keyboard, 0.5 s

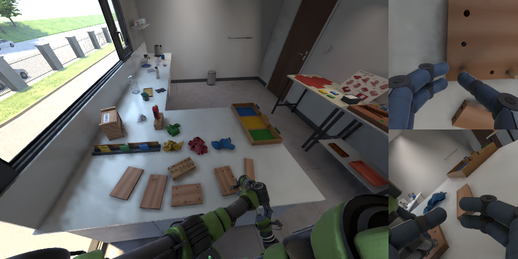R 373 779 261, 22 -4 97, 81 56 -16, 14, tips 0 -16 130, 12 15 131, -12 15 131. L 277 820 331, -2 99 15, -16 -15 98, 11, tips 0 14 144, 12 -14 147, -12 -14 147. Base. Head -6 43. Camera 1688, 0 69 73, 100 0 0

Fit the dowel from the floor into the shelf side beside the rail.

R> d1 f1 w1 z3 L> d8 r66 w13 k5 q2 z4 thumb 0 -1 0
